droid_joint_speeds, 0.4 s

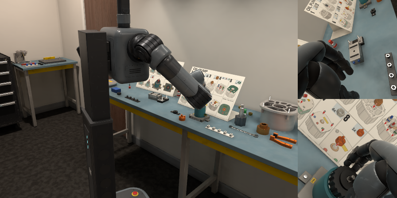R joints 33 38 -60 107 19 -63 50, 542 -25 924, 0 0 -100, 92 39 0, 68, tips 17 4 124, 27 89 125, 6 89 124, -13 40 66. L joints -38 60 47 99 105 -86 -66, 296 594 1039, 0 0 -100, -70 71 0, 32, tips 16 -23 124, 26 -70 125, 6 -71 125, -13 -40 66. Torso joints 766. Base. Camera -370 -1119 1443, 42 84 -34, 90 -44 1

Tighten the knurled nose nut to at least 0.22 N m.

[0.62, 0.34, -0.26, -0.24, 2.03, 0.65, -2.44, 0.29, 0.000, 0.000, 0.000, 0.000, 0.000, 0.000, 0.000, 0.000, 0.000, 0.000, 0.000, 0.000, -0.01, 0.00, 0.01, 0.01, 0.00, 0.00, 0.00, 0.67, 0.000, 0.000, 0.000, 0.000, 0.000, 0.000, 0.000, 0.000, 0.000, 0.000, 0.000, 0.000, 0.000, 0.000, 0.000, 0.000]
